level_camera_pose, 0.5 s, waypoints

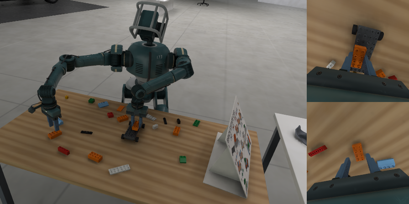R -469 765 986, 2 100 0, -77 1 64, 47. L -37 767 1049, 0 100 0, -97 0 23, 31. Base. Camera 828, 4 50 86, 100 -7 0
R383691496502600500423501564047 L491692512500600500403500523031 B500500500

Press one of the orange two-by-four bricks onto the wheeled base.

L491693512500600500403500523000
